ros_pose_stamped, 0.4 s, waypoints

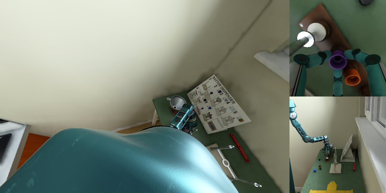R 449 -151 48, 0 0 -100, 32 95 0, 33, tips 0 -24 153, 21 12 153, -23 13 153. Base. Camera 90 34 875, 46 26 -85, 50 -87 0
pose: {position: {x: 0.4494, y: -0.1512, z: 0.0482}, orientation: {x: 0.163, y: 0.987, z: 0.000, w: 0.001}}
gripper: {position: 0.0329}
thumb: {thumb_x: 0.0000, thumb_y: -0.0238, thumb_z: 0.1526}
index: {index_x: 0.0211, index_y: 0.0122, index_z: 0.1525}
middle: {middle_x: -0.0225, middle_y: 0.0130, middle_z: 0.1526}
base: {forward: 0.0000, left: 0.0000, turn_left: 0.000}

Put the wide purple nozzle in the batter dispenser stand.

pose: {position: {x: 0.4493, y: -0.1515, z: 0.0720}, orientation: {x: 0.163, y: 0.987, z: 0.000, w: 0.001}}
gripper: {position: 0.0179}
thumb: {thumb_x: 0.0000, thumb_y: -0.0120, thumb_z: 0.1481}
index: {index_x: 0.0080, index_y: 0.0047, index_z: 0.1464}
middle: {middle_x: -0.0075, middle_y: 0.0046, middle_z: 0.1463}
